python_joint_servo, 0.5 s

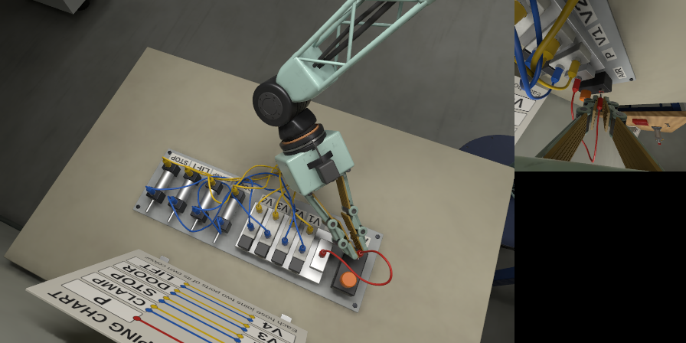R joints -32 60 83 50 75 35, 570 636 101, -67 46 -58, -56 -83 -1, 12. Torso joints 146. Camera 647 814 839, 22 -31 -92, -90 -42 -8
arm.servo_j([-0.561, 1.042, 1.442, 0.881, 1.308, 0.611])
arm.gripper.move(0.012)
torso.move(0.146)

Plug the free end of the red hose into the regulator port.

arm.servo_j([-0.557, 1.065, 1.434, 0.894, 1.317, 0.596])
arm.gripper.move(0.000)
